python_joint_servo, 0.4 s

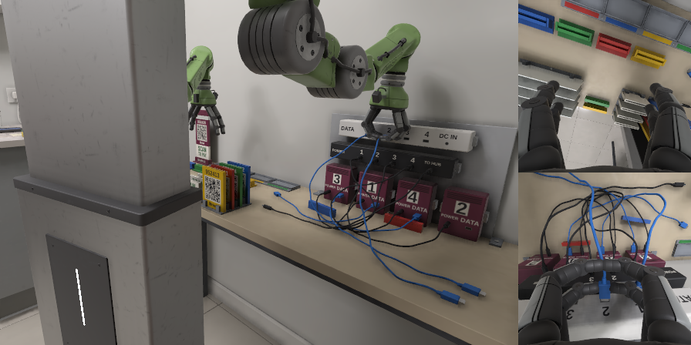R joints 16 -6 70 48 127 145 33, 523 -301 232, 4 7 -100, 25 96 8, 0, tips 19 -6 129, 18 3 129, -18 13 130, -18 -15 130. L joints 17 43 -22 99 76 -166 150, 559 342 208, 2 1 -100, 1 -100 -1, 126, tips 18 74 147, 18 -74 147, -18 -74 147, -18 74 147. Torso joints 800. Base. Camera -404 -408 367, 85 45 -26, 47 -88 2
right.servo_j([0.273, -0.096, 1.227, 0.836, 2.215, 2.533, 0.578])
right.gripper.move(0.000)
right.move_thumb(0.019, -0.006, 0.129)
right.move_index(0.018, 0.003, 0.129)
right.move_middle(-0.018, 0.013, 0.130)
right.move_ring(-0.018, -0.015, 0.130)
left.servo_j([0.292, 0.749, -0.376, 1.721, 1.319, -2.889, 2.612])
left.gripper.move(0.126)
left.move_thumb(0.018, 0.074, 0.147)
left.move_index(0.018, -0.074, 0.147)
left.move_middle(-0.018, -0.074, 0.147)
left.move_ring(-0.018, 0.074, 0.147)
torso.move(0.800)
base.move(0.000, 0.000, 0.000)

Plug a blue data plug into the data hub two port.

right.servo_j([0.272, -0.057, 1.189, 0.838, 2.233, 2.506, 0.606])
right.move_thumb(0.019, 0.012, 0.114)
right.move_index(0.018, -0.025, 0.104)
right.move_middle(-0.018, -0.016, 0.106)
right.move_ring(-0.018, 0.016, 0.106)
left.servo_j([0.290, 0.751, -0.371, 1.708, 1.302, -2.872, 2.598])
